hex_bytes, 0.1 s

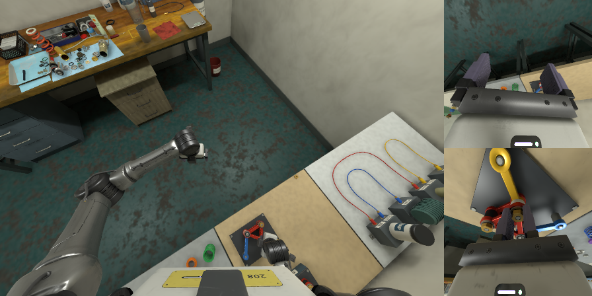R 208 851 -162, 0 100 0, -25 0 -97, 20. L -125 661 214, 0 100 0, 100 0 1, 94. Base. Camera 927, 0 93 37, 100 0 0

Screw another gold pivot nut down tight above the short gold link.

800800800800801933DE0800800800800800800000800800800
